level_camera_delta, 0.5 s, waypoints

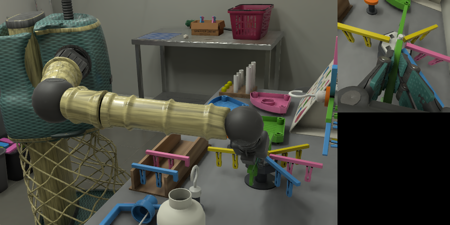R 217 501 927, 29 70 65, 91 0 -41, 10. Camera 615, -2 36 93, 100 5 0

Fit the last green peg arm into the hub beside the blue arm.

R500504500500500500490
